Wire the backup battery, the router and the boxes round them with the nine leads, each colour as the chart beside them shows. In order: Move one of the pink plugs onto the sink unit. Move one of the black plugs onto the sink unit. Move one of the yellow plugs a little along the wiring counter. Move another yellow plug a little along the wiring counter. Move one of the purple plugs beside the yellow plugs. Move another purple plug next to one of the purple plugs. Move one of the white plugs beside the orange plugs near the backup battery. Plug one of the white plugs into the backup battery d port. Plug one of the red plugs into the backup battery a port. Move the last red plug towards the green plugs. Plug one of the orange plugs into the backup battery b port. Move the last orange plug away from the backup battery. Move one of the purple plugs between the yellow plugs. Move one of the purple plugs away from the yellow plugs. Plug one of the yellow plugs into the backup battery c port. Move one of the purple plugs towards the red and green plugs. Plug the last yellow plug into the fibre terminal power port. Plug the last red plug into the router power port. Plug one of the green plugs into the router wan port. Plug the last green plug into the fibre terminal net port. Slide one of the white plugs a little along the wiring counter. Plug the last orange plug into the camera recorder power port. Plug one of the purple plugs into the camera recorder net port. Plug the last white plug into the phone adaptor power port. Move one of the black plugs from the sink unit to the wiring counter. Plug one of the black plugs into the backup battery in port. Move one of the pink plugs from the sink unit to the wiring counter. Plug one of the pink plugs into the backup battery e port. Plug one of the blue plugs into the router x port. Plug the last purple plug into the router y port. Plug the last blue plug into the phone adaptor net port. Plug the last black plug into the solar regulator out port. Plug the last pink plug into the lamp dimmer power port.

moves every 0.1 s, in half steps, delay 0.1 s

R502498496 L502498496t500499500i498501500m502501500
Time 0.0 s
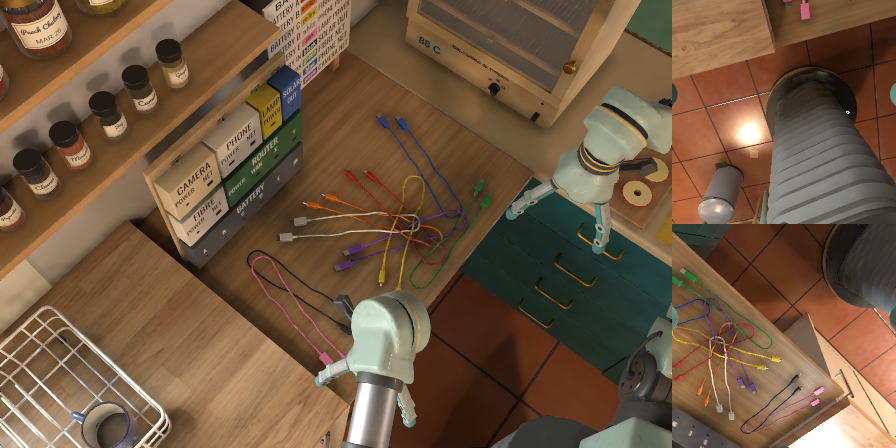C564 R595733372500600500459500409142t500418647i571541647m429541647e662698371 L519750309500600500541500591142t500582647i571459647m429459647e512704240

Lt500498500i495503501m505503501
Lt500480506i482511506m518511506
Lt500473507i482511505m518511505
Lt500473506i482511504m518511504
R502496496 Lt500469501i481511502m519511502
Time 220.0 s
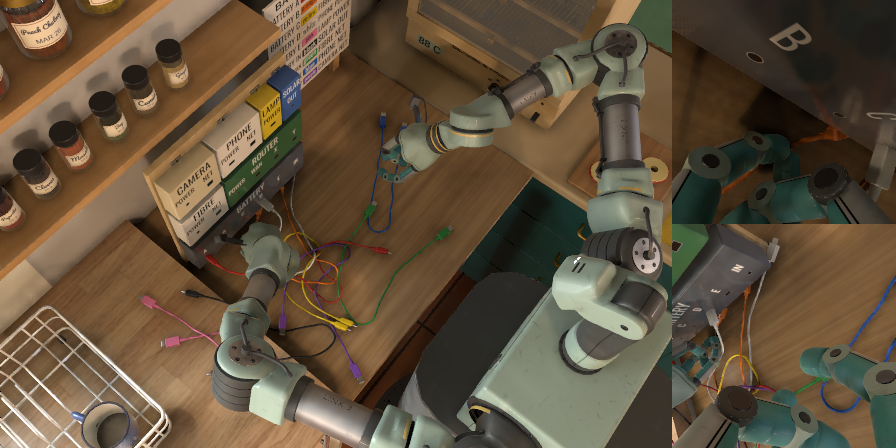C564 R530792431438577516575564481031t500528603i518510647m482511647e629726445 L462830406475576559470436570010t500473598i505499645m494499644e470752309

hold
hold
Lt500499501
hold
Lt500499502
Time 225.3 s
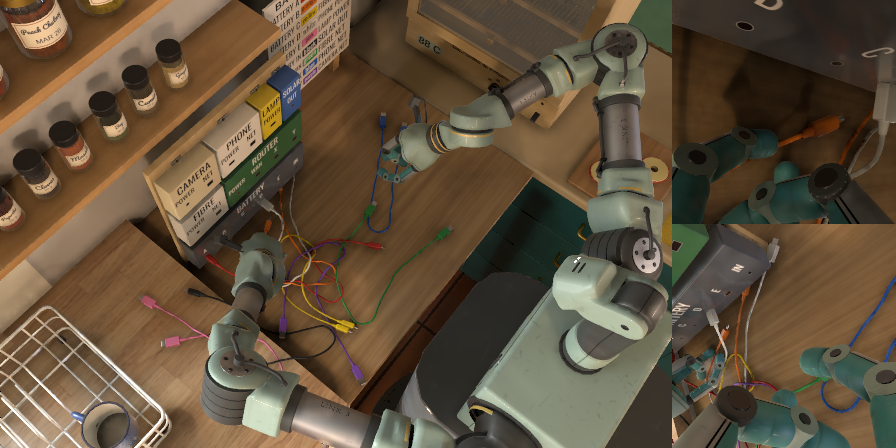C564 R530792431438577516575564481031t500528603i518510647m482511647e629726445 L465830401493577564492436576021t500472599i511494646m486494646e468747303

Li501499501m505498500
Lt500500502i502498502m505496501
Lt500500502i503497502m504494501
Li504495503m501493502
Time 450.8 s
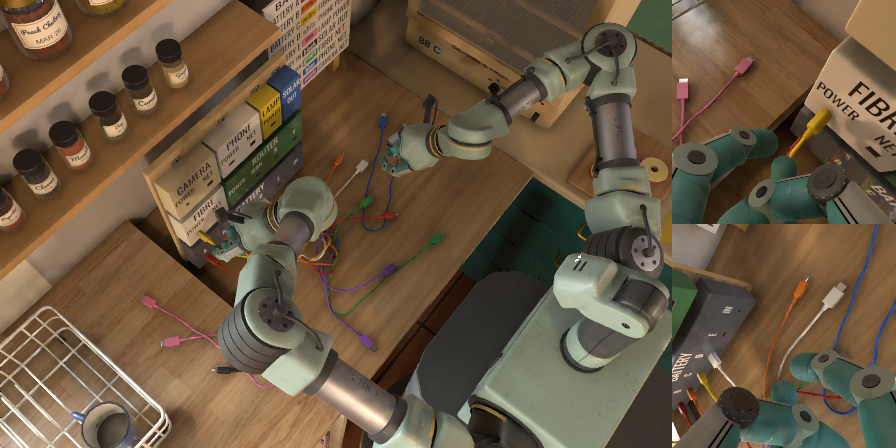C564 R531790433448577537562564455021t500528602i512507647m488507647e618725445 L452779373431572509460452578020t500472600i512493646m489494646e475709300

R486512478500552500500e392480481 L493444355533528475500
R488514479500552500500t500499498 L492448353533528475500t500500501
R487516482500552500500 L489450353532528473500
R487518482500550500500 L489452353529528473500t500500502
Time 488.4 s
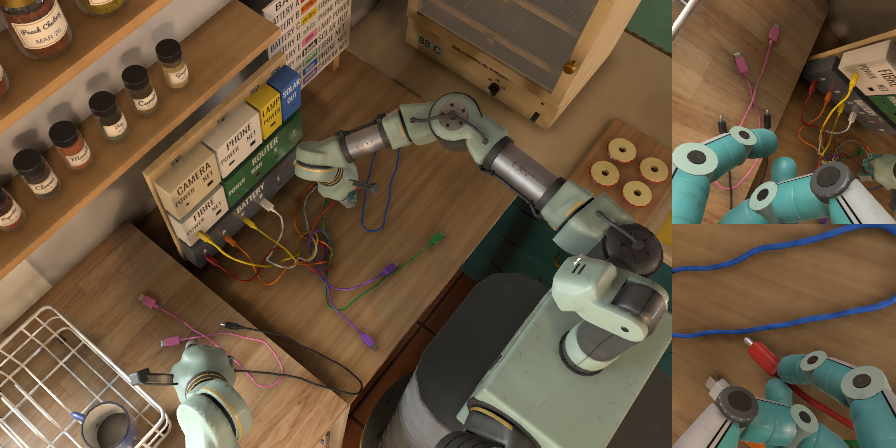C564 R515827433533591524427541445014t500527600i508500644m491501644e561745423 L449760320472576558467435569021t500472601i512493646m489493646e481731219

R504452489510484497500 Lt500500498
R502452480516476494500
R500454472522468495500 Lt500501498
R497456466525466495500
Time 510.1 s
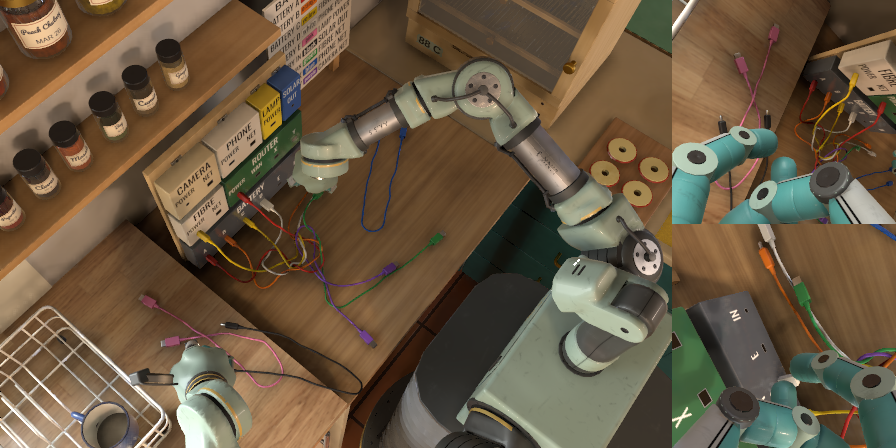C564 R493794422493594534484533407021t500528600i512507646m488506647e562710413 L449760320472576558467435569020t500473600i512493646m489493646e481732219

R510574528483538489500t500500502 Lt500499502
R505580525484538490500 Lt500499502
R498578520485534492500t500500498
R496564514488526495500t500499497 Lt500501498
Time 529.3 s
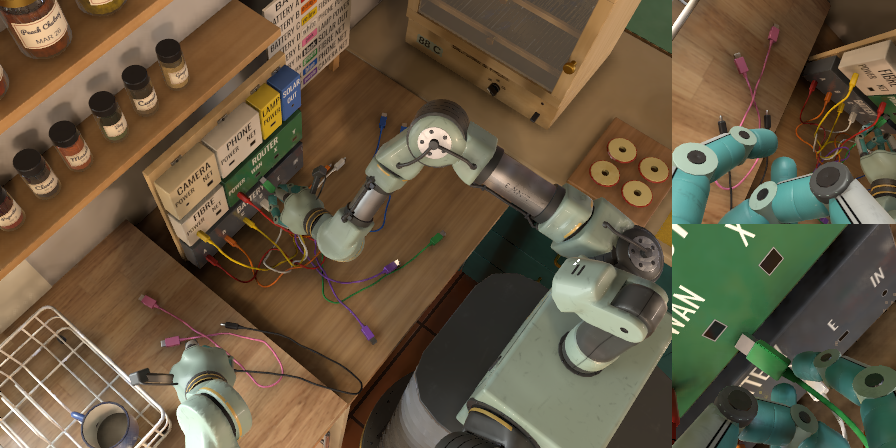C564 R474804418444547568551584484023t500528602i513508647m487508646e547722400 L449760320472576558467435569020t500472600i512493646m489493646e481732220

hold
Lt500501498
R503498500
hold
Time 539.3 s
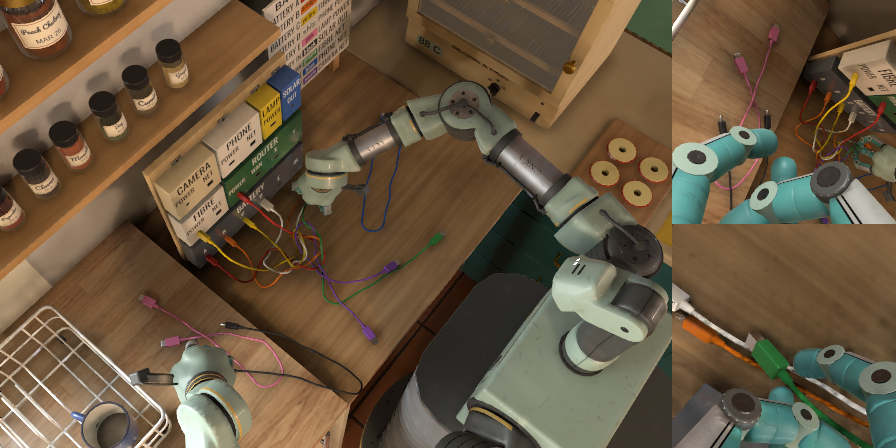C564 R495825429491595529440518422026t500528601i515507646m485507646e564742426 L449760320472576558467435569020t500472600i512493646m489493646e481732219

hold
Ri499500500m501500500 Lt500501498
Rt500500501
hold
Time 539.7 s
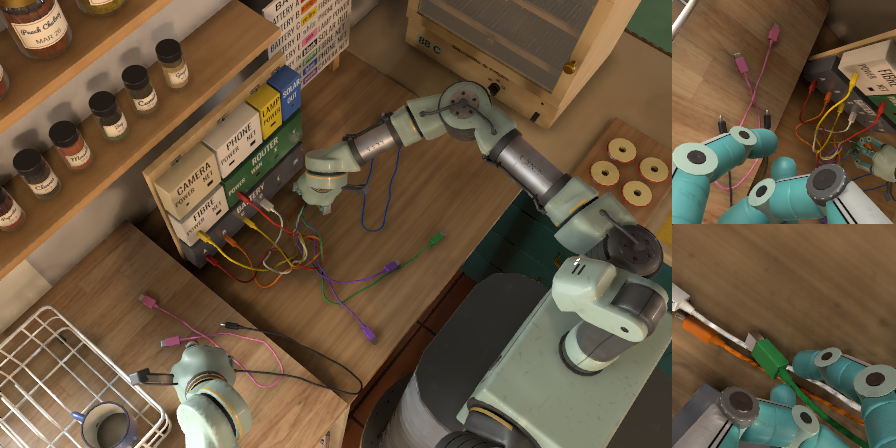C564 R495825429491595529440518422024t500528600i514507647m486508647e564742426 L449760320472576558467435569020t500472600i512493646m489493646e481732219

Rt500500502
Rt500500502
Lt500500501
R502498506498496491500 Lt500499501
R501498510496492483500 Lt500499502
R501498510495492481500 Lt500499502
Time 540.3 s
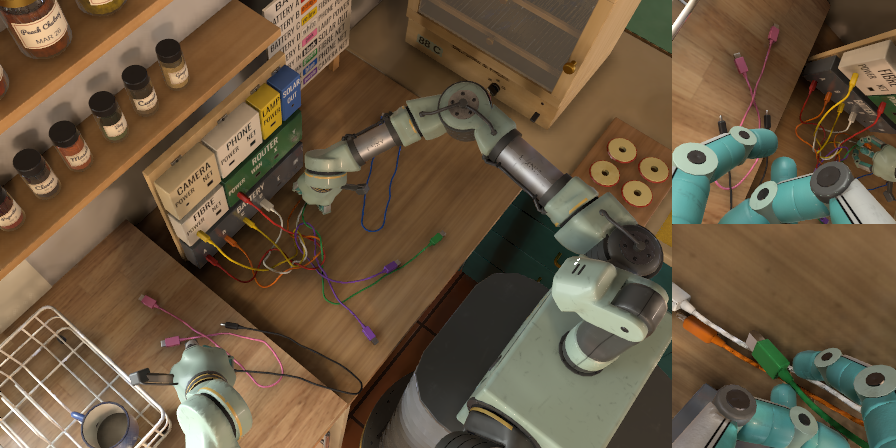C564 R495825430494596529442520421024t500528602i514508647m486508647e563742425 L449760320472576558467435569021t500472601i512493646m489493646e481732219

R500498506
Lt500501498
hold
hold
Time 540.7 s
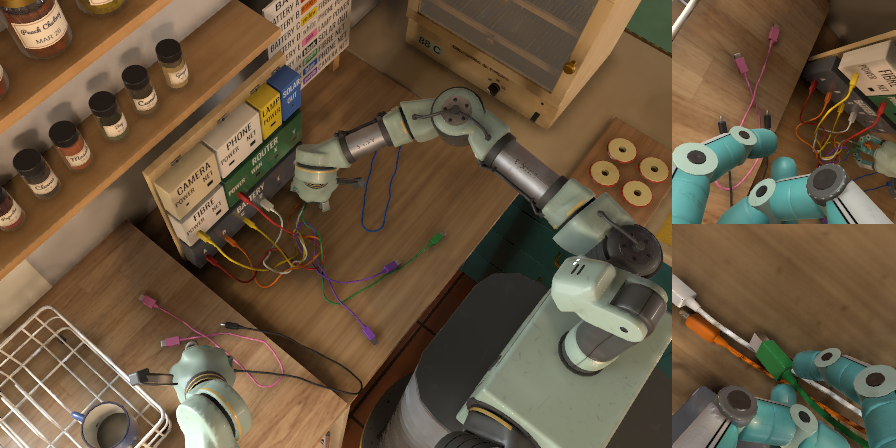C564 R495825430499596527445522420024t500528602i514508647m486508647e561742423 L448760320472576558467435569020t500472600i512493646m489493646e481732219

hold
Ri488493494m512493494
Lt500500501
Ri488494494m512494494 Lt500499501
Ri489495495m511495495 Lt500499502
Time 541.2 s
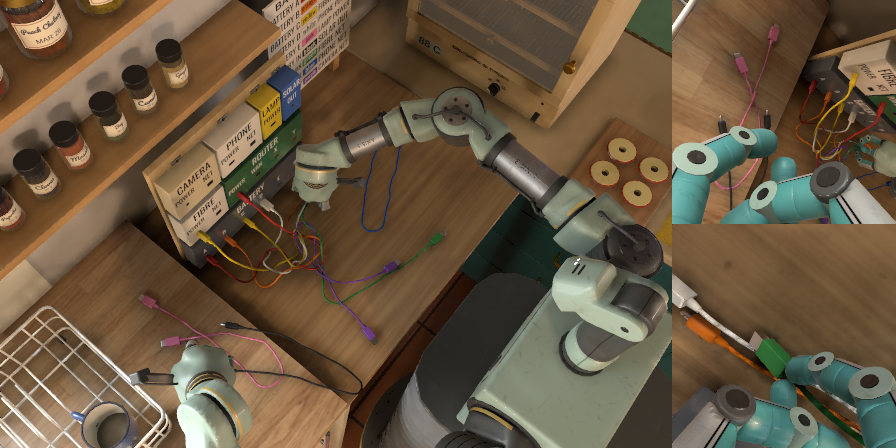C564 R495825430499596527445522420013t500528602i508503643m492503643e561742423 L449760320472576558467435569020t500473600i512493646m489493646e481732219

Ri487497494m513497494 Lt500499502
Ri486498493m514498493
Ri483499490m517499490 Lt500501498
Rt500500498i482501490m518501490
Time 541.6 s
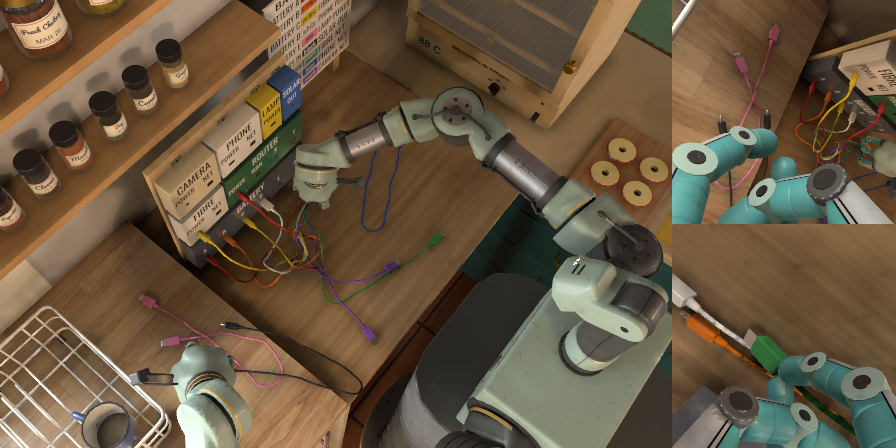C564 R495825430499596527445522420012t500528602i507501644m493501644e561742423 L449760320472576558467435569021t500472602i512493646m489493646e481732219

Rt500500497i481502490m519502490
hold
hold
Lt500500501
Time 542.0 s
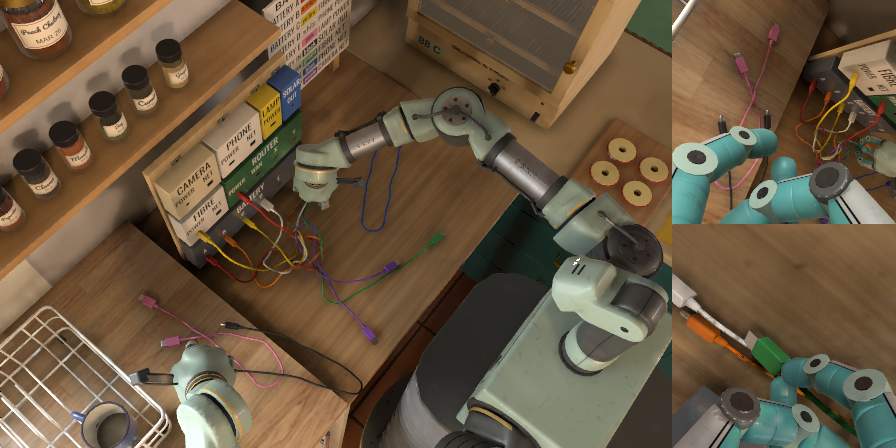C564 R495825430499596527445522420013t500528599i506504645m493504645e561742423 L449760320472576558467435569020t500473600i512493646m489493646e481732219

Lt500499501
Lt500499502
R503494500502498499500 Lt500499502
R503488500507496496500
R502476499514490491500 Lt500500498
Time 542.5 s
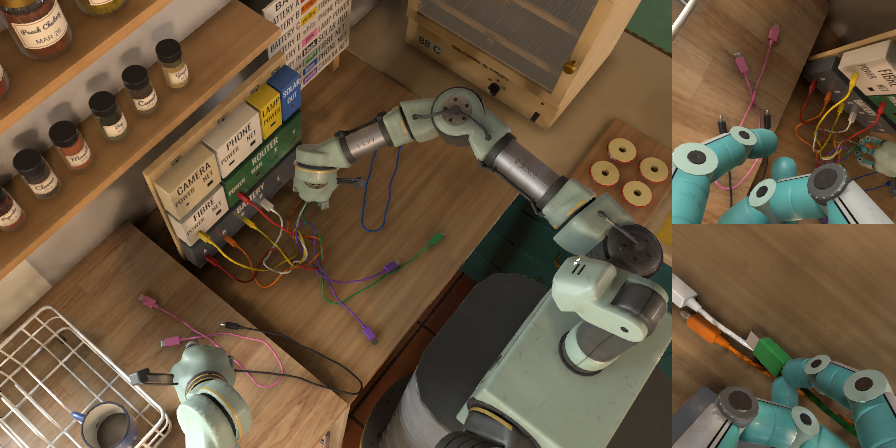C564 R495825430499596528445523419013t500528599i506504645m493504645e561742423 L449760320472576558467435569021t500472602i512493646m489493646e481732219

R500464497523486484500 Lt500501497
R498454494529480478500 Lt500501498
R496446493533476477500
R495444491532470479500
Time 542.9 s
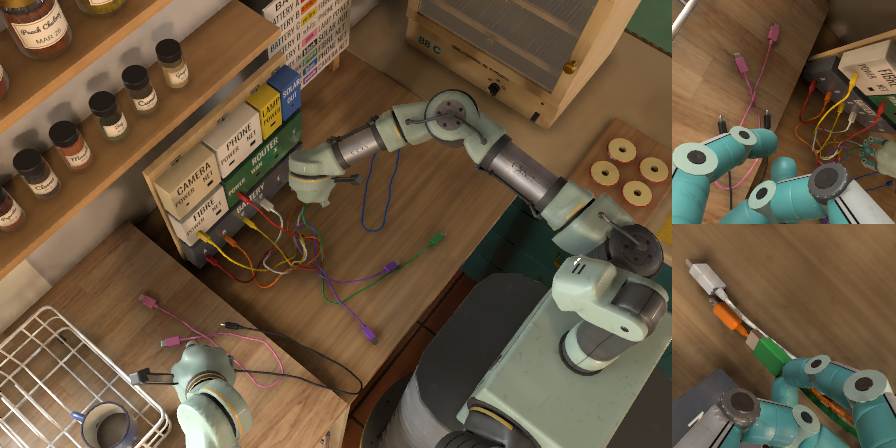C564 R494819430505591541456539419013t500528599i506504645m493504645e556736417 L449760320472576558467435569020t500472600i512493646m489493646e481732219

R494442490531464481500 Lt500500501
R493444485528460484500
R491446484527458485500 Lt500499502
R490448479524456488500
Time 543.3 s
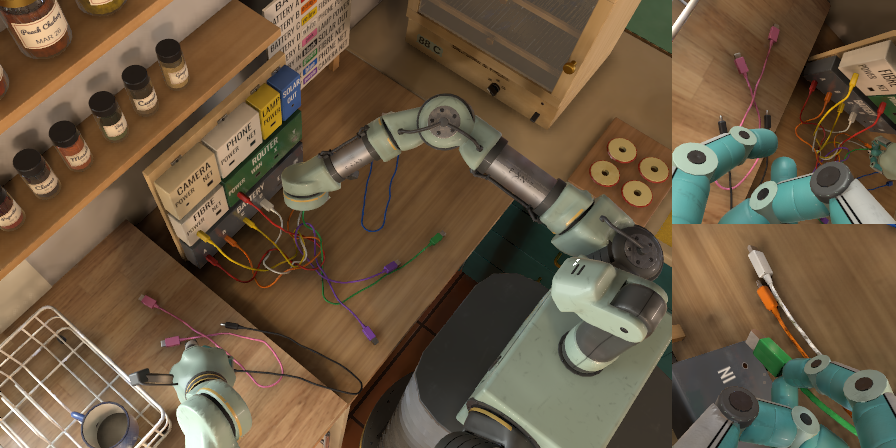C564 R493810429503583556477555420013t500528599i506504645m493504645e552728411 L449760320472576558467435569020t500472601i512493646m489493646e481732219

R488450476522454492500
R488452473518454493500 Lt500500498
R488456473515452496500
R487460475510450497500e512458495 Lt500501498
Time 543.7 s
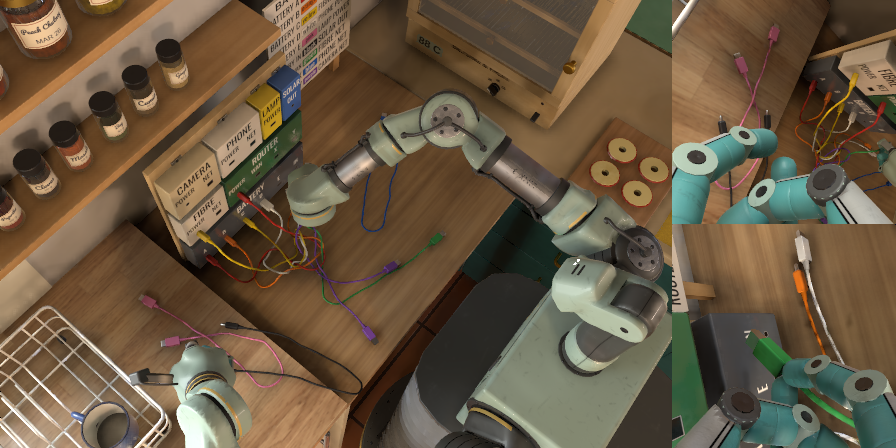C564 R490802425491576564500565424013t500528599i506504645m493504645e552721408 L449760320472576558467435569021t500472600i512493646m489493646e481732219

R487462475509450498500
R485464473506450498500
R485464473503450497500 Lt500500501
R484466474503450497500
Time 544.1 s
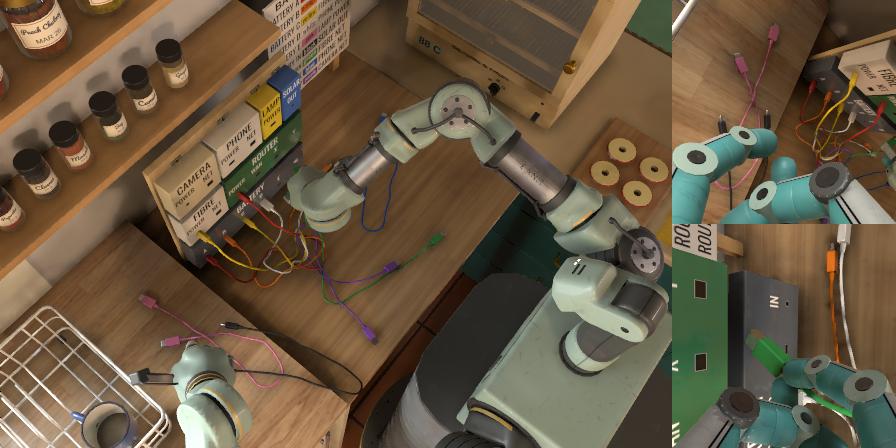C564 R487797421475574563522567429013t500528599i506504645m493505645e555714408 L449760320472576558467435569020t500472600i512493646m489493646e481731219

R484468477502448496500 Lt500499502
R483470480499450496500 Lt500499502
R482472481498450494500
R480476483496452493500 Lt500501498
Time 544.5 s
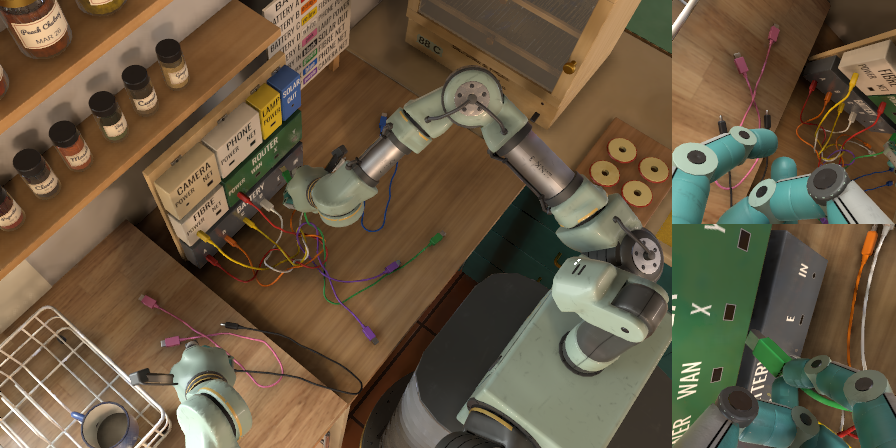C564 R483792417460575554542567439013t500528599i506505645m493505645e560711412 L449760320472576558467435569021t500471602i512493646m489493646e481731219

R477482485494454492500
R477486491492462491500
R479492494492472491500
R485496497495482494500
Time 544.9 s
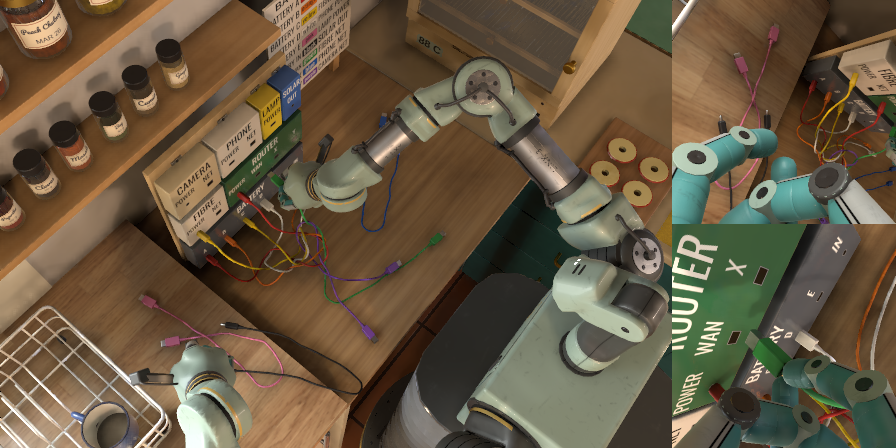C564 R479790415453578541558562448013t500528599i506505645m493505645e564711416 L449760320472576558467435569020t500473600i512493646m489493646e481731219

Lt500500501
R499498498497496500500
Lt500499502
Lt500499502
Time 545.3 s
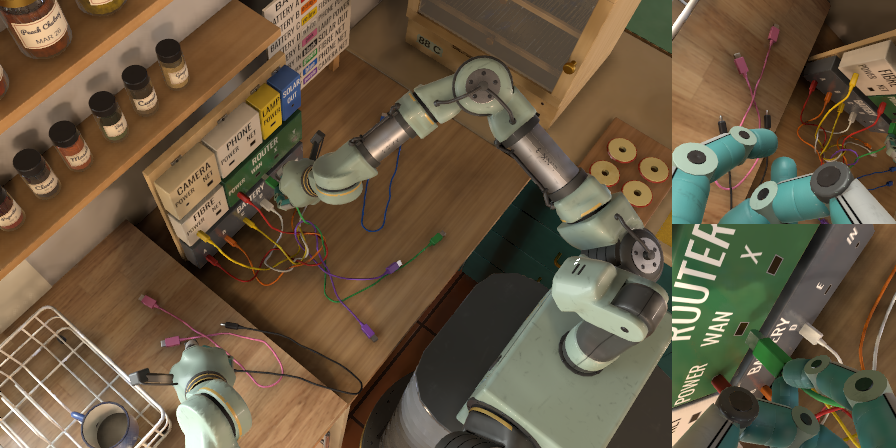C564 R477791414453580538562560449013t500528599i506505645m493505645e564712416 L449760320472576558467435569020t500472601i512493646m489493646e481731219

hold
Lt500500498
R501498502497502505500
R501498504495502509500 Lt500501498
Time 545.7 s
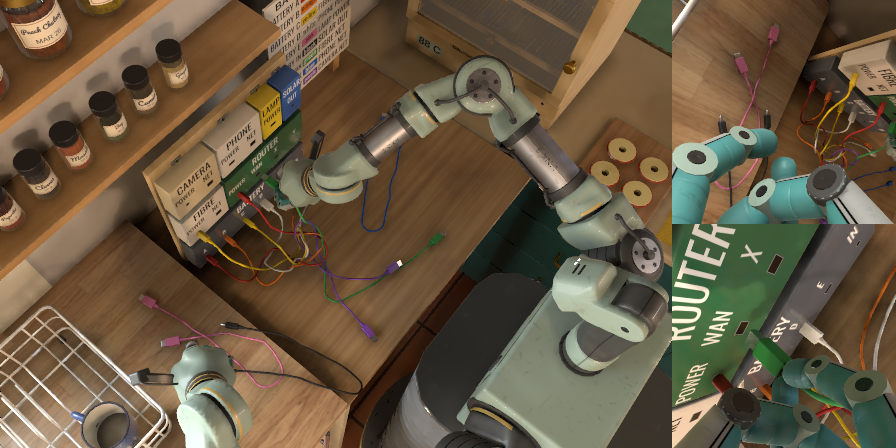C564 R477791414453580538561560449013t500528599i506505645m493505645e564712417 L449760320472576558467435569021t500472600i512493646m489493646e481731219

R500500506490504513500
R499500508492502515500e513514518
R500498506492502512500 Lt500500501
hold
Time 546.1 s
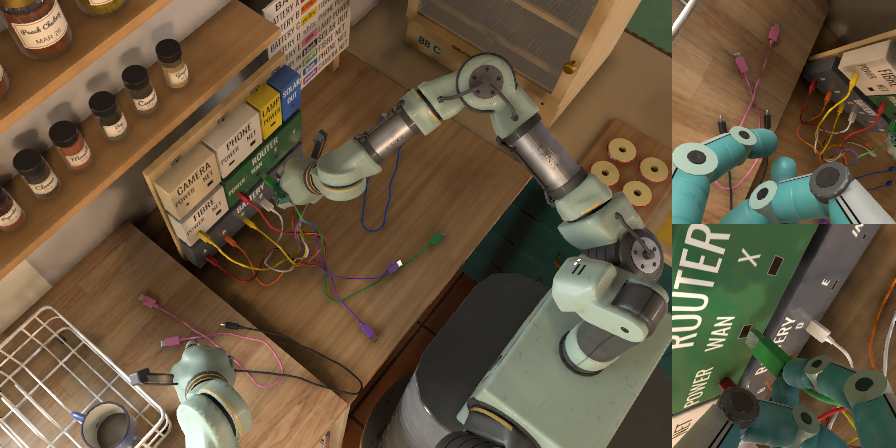C564 R476791415447578535556562445013t500528599i506505645m493505645e566714420 L449760320472576558467435569020t500472600i512493646m489493646e481732219

Lt500499502
hold
hold
Lt500500498
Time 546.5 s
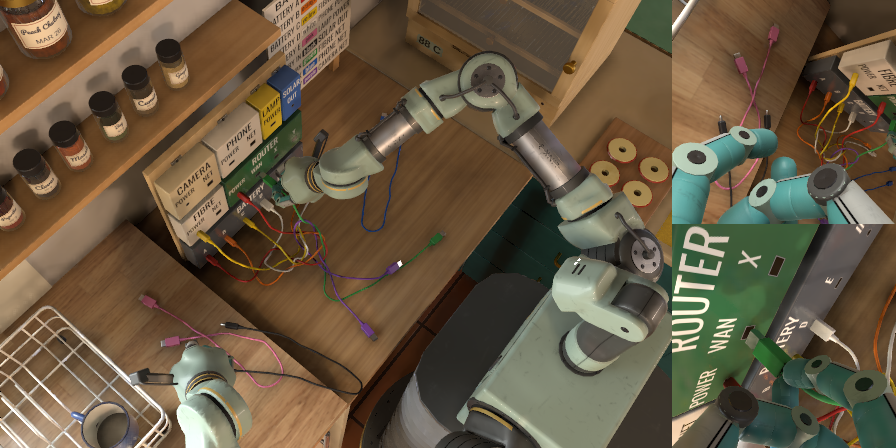C564 R476791415447577534555562445013t500528599i506505645m493505645e566714420 L449760320472576558467435569021t500472602i512493646m489493646e481732219

R501500502
R498500504502500499500 Lt500501498
R495502504
R493504504
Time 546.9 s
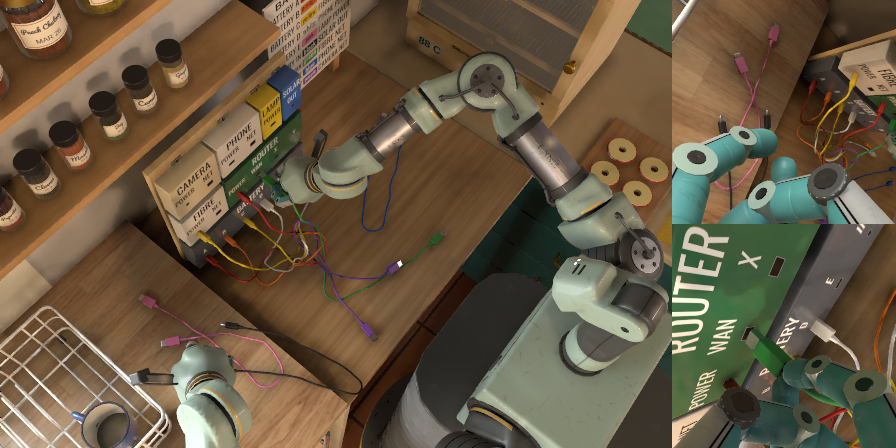C564 R475791416447577534555562445013t500528599i506505645m493505645e566714420 L449760320472576558467435569020t500472600i512493646m489493646e481732219

R493504504 Lt500500501
R494500505
R497496505 Lt500499502
Lt500499502
